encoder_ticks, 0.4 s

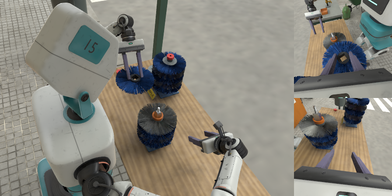R joints 99 47 -107 85 -42 55 -66, 540 -120 167, 6 70 -71, 100 -9 0, 72. L joints 56 61 -24 101 -58 106 -52, 386 239 290, -12 -69 -71, -99 16 0, 51. Torso joints 325. Base. Camera 15 -522 1078, 34 58 -74, 89 -45 6
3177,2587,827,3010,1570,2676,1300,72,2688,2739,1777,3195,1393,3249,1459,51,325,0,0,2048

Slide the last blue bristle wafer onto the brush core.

3177,2588,828,3010,1571,2677,1300,72,2888,2550,1593,3130,1388,3229,1497,41,324,0,0,2048
